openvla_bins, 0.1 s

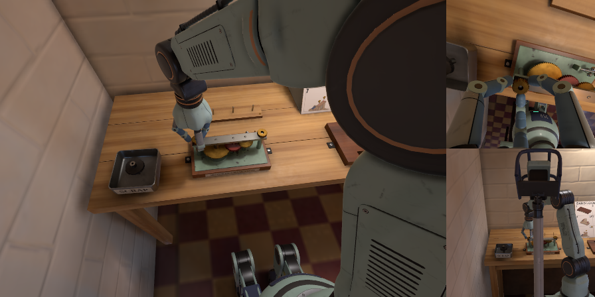R -76 -27 577, -1 55 83, 99 14 -8, 31, tips 0 -24 147, 21 12 146, -20 12 146. Base. Camera 575, 0 -56 -83

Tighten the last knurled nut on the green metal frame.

128 128 128 129 104 93 58 128 127 128 128 128 128 128 128 128 128 128 128
